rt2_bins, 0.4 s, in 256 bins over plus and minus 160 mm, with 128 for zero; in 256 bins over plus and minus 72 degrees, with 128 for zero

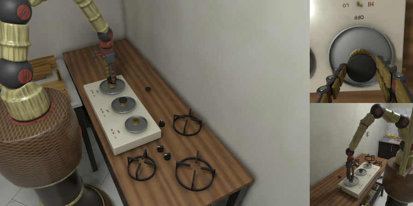R 409 374 146, 0 0 -100, -19 98 0, 56. Base. Camera 339 -890 1008, 20 73 -66, 96 -27 -1

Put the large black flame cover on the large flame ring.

0 126 127 123 128 128 128 170 128 128 128
